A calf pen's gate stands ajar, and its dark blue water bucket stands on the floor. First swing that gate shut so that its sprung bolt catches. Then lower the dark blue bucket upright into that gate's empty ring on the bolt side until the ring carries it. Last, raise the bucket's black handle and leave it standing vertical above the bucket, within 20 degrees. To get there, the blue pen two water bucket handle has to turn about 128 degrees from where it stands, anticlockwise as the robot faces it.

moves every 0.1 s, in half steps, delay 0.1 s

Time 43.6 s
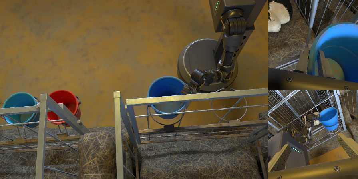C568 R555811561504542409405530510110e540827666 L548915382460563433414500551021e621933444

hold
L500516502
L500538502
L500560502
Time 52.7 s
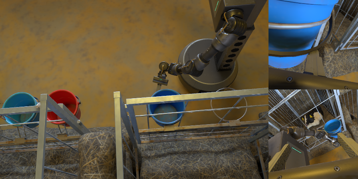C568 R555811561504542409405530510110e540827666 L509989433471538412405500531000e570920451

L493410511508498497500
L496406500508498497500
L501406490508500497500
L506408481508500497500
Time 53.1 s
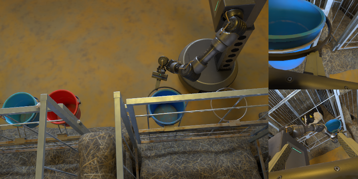C568 R555811561504542409405530510110e540827666 L507972435472543414405500531000e563908439

L511410471508500497500e489426431
L516414461508498497500e499428432
L521418454508498497500
L526426446508498497500
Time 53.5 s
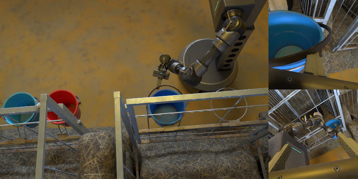C568 R555811561504542409405530510110e540827666 L510954429473549417405500531000e561894425

L528432441506500497500
L531442437506500499500
L533452433508500499500
L533464433508500499500e556468445
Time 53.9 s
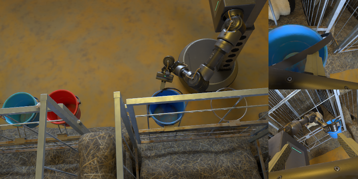C568 R555811561504542409405530510110e540827666 L516942417474554420405500531000e568883411

L533472437506500497500
L528480443504500496500
L525488450504500498500
L520492462
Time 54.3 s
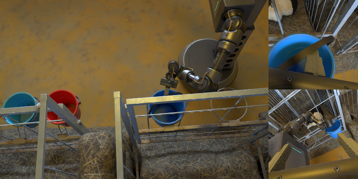C568 R555811561504542409405530510110e540827666 L522937405475559423405500531000e579878401

L515496471502500500500
L508496483
hold
hold
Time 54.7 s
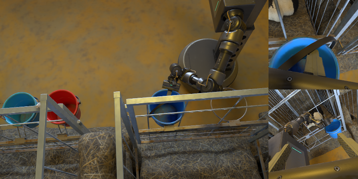C568 R555811561504542409405530510110e540827666 L525936400475560424405500531000e585877398

hold
L493504513
L487506529
L483506549500502500500
L482504560500508500540e462500520
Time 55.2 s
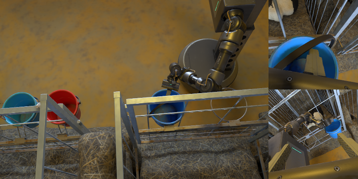C568 R555811561504542409405530510110e540827666 L523937404475560424405500531000e582878400

L483504573500514500540e460498522
L486502577500518500540e462496520
L490502583502522498540e464498522
L489500585502524498540
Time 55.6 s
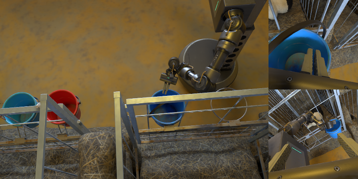C568 R555811561504542409405530510110e540827666 L520937416469559426408500538013e576878403

L490500583500524500540
L492500580500522500540
L493500568500518500540
L494500556500516500539
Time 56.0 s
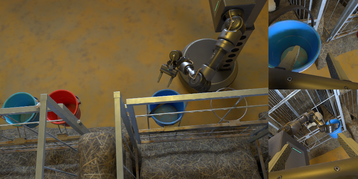C568 R555811561504542409405530510110e540827666 L518937432458560432415500552071e569877407

L497500532
L499500512
hold
L500500500
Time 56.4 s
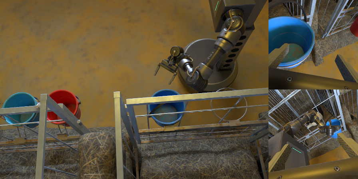C568 R555811561504542409405530510110e540827666 L517937440453559435419500558110e565878410

hold
hold
hold
hold
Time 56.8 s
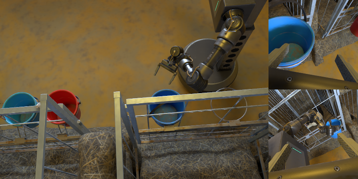C568 R555811561504542409405530510110e540827666 L517937440453560435419500558110e565878410

hold
hold
hold
hold
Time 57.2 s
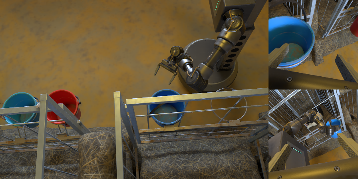C568 R555811561504542409405530510110e540827666 L517937440453560435419500558110e565878410

done
